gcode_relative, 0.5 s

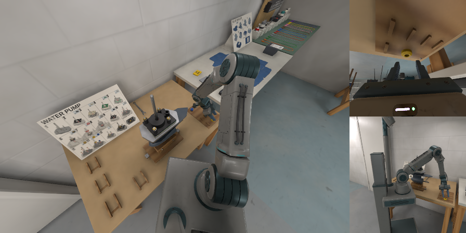R 523 -51 44, -9 -64 -77, 99 -15 0, 44. Base. Head 9 55. Camera -5 161 740, 57 9 -82, 15 -99 0

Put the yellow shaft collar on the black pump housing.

G91 G1 X0.0 Y-0.1 Z-20.8
